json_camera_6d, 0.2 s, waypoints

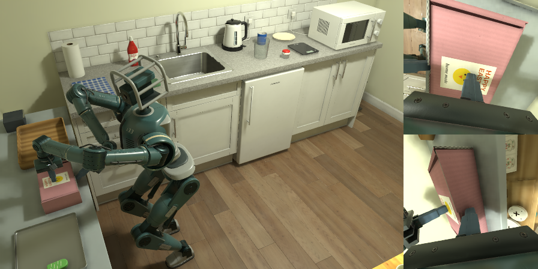R -596 204 1641, -73 68 5, 52 50 69, 0. L -690 207 1580, -2 80 60, -90 25 -37, 0. Base. Camera 2000, 0 -81 -59
{"right": {"position": [-0.596, 0.204, 1.641], "rotation": [-0.446, -0.528, 0.723, 0.523, 0.502, 0.689], "gripper": 0.000}, "left": {"position": [-0.690, 0.207, 1.580], "rotation": [0.444, 0.542, -0.714, -0.896, 0.249, -0.369], "gripper": 0.000}, "base": [0.000, 0.000, 0.000]}

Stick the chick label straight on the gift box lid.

{"right": {"position": [-0.597, 0.204, 1.640], "rotation": [-0.444, -0.528, 0.724, 0.523, 0.503, 0.688], "gripper": 0.000}, "left": {"position": [-0.669, 0.204, 1.590], "rotation": [0.444, 0.544, -0.712, -0.896, 0.262, -0.359], "gripper": 0.000}, "base": [0.001, 0.000, 0.000]}
